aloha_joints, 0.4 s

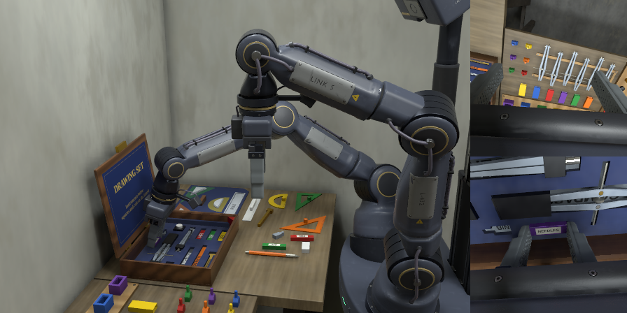R joints -16 59 7 53 -36 65 40, 666 -47 26, 26 -4 -97, 14 99 0, 43. L joints -4 5 4 62 -22 114 -1, 375 322 345, 0 0 -100, 0 100 0, 110. Torso joints 333. Base. Camera 341 1212 695, 8 -94 -33, -100 -8 -3
[-0.069, 0.083, 0.067, 1.085, -0.387, 1.993, -0.021, 1.00, -0.284, 1.037, 0.129, 0.920, -0.622, 1.131, 0.691, 0.39, 0.333, 0.000, 0.000, 0.000]

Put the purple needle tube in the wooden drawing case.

[-0.069, 0.084, 0.067, 1.085, -0.387, 1.993, -0.021, 1.00, -0.285, 1.042, 0.128, 0.912, -0.620, 1.139, 0.693, 0.53, 0.333, 0.000, 0.000, 0.000]
